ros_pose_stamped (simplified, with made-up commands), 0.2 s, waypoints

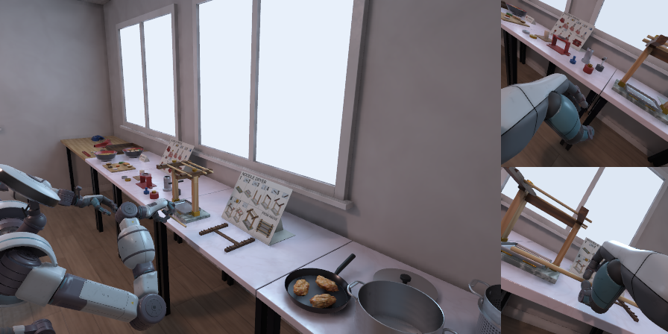R 798 15 895, 66 6 -75, 75 -4 66, 0, tips 24 46 133, 27 69 136, 9 56 78. L 616 431 832, 58 -58 -58, -70 -71 1, 47, tips 21 -24 153, 30 -91 155, 6 -91 154. Base. Camera 136 -1413 1577, 62 74 -26, 77 -63 3
right_pose: {position: {x: 0.7975, y: 0.0152, z: 0.8952}, orientation: {x: 0.668, y: 0.654, z: 0.275, w: 0.227}}
right_gripper: {position: 0.0000}
right_thumb: {thumb_x: 0.0242, thumb_y: 0.0458, thumb_z: 0.1331}
right_index: {index_x: 0.0272, index_y: 0.0693, index_z: 0.1356}
right_middle: {middle_x: 0.0088, middle_y: 0.0559, middle_z: 0.0785}
left_pose: {position: {x: 0.6157, y: 0.4309, z: 0.8322}, orientation: {x: 0.822, y: -0.336, z: 0.425, w: 0.177}}
left_gripper: {position: 0.0465}
left_thumb: {thumb_x: 0.0210, thumb_y: -0.0243, thumb_z: 0.1530}
left_index: {index_x: 0.0297, index_y: -0.0909, index_z: 0.1546}
left_middle: {middle_x: 0.0060, middle_y: -0.0915, middle_z: 0.1544}
base: {forward: 0.0000, left: 0.0000, turn_left: 0.000}

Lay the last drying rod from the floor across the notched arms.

right_pose: {position: {x: 0.8058, y: 0.0385, z: 0.9527}, orientation: {x: 0.663, y: 0.649, z: 0.287, w: 0.239}}
right_thumb: {thumb_x: 0.0250, thumb_y: 0.0503, thumb_z: 0.1313}
right_index: {index_x: 0.0282, index_y: 0.0642, index_z: 0.1330}
right_middle: {middle_x: 0.0088, middle_y: 0.0555, middle_z: 0.0792}
left_pose: {position: {x: 0.6156, y: 0.4308, z: 0.8323}, orientation: {x: 0.822, y: -0.336, z: 0.425, w: 0.178}}
left_gripper: {position: 0.0463}
left_thumb: {thumb_x: 0.0210, thumb_y: -0.0244, thumb_z: 0.1530}
left_middle: {middle_x: 0.0060, middle_y: -0.0914, middle_z: 0.1543}
base: {forward: 0.0001, left: 0.0001, turn_left: 0.000}
